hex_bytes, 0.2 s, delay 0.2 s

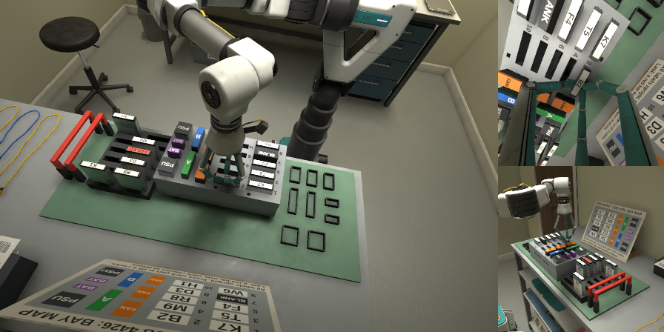R -6 582 343, 1 100 -2, -19 -2 -98, 12, tips 0 -20 197, 6 7 196, -6 7 196. Base. Camera 1538, 8 83 55, 100 -10 0

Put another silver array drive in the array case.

5BF76E7E88007F77F5D898007F380D86382481D7A4829815800800800
